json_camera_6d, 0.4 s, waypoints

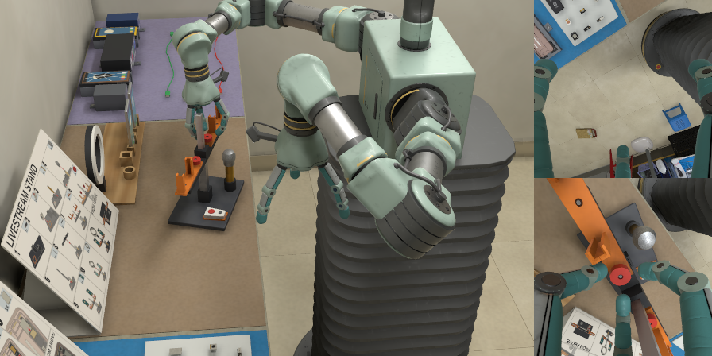R -152 -120 1814, 11 84 53, 36 47 -81, 39, tips 0 -28 147, 24 13 146, -23 14 146. L 59 38 1263, 1 81 59, -8 -58 81, 142, tips 0 82 147, 71 -41 147, -71 -41 147. Base. Camera 1959, -1 -81 -59
{"right": {"position": [-0.152, -0.120, 1.814], "rotation": [0.926, -0.281, 0.253, 0.362, 0.466, -0.807], "gripper": 0.039, "thumb": [0.000, -0.028, 0.147], "index": [0.024, 0.013, 0.146], "middle": [-0.023, 0.014, 0.146]}, "left": {"position": [0.059, 0.038, 1.263], "rotation": [-0.997, 0.058, -0.058, -0.081, -0.584, 0.808], "gripper": 0.142, "thumb": [0.000, 0.082, 0.147], "index": [0.071, -0.041, 0.147], "middle": [-0.071, -0.041, 0.147]}, "base": [0.000, 0.000, 0.000]}

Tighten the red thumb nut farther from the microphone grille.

{"right": {"position": [-0.153, -0.136, 1.803], "rotation": [0.923, -0.286, 0.257, 0.369, 0.465, -0.805], "gripper": 0.039, "thumb": [0.000, -0.028, 0.147], "index": [0.024, 0.013, 0.147], "middle": [-0.024, 0.014, 0.146]}, "left": {"position": [0.059, 0.038, 1.263], "rotation": [-0.997, 0.058, -0.058, -0.081, -0.585, 0.807], "gripper": 0.142, "thumb": [0.000, 0.082, 0.147], "index": [0.071, -0.041, 0.147], "middle": [-0.071, -0.041, 0.147]}, "base": [0.000, 0.000, 0.000]}
